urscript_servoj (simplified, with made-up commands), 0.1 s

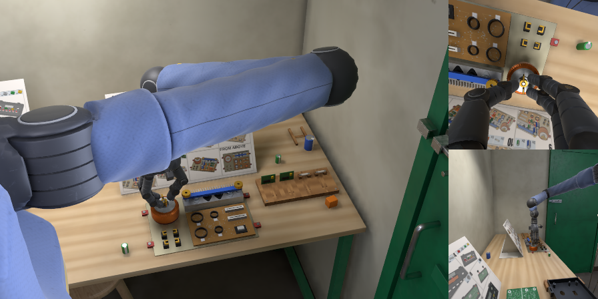R joints 71 74 -96 124 -72 -18 43, 498 -444 79, 0 0 -100, -10 99 0, 14, tips 0 -19 176, 15 17 177, -15 17 177. Torso joints 834. Base. Camera -591 -313 1180, 73 -21 -65, -27 -96 -1
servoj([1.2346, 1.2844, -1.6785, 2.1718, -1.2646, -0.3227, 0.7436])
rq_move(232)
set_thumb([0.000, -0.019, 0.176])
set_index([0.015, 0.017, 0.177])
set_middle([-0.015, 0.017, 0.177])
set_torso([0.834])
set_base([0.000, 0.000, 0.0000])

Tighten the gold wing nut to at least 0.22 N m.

servoj([1.2332, 1.2877, -1.6777, 2.1731, -1.2591, -0.3228, 0.7420])
rq_move(251)
set_thumb([0.000, -0.012, 0.175])
set_index([0.015, 0.011, 0.176])
set_middle([-0.015, 0.011, 0.176])
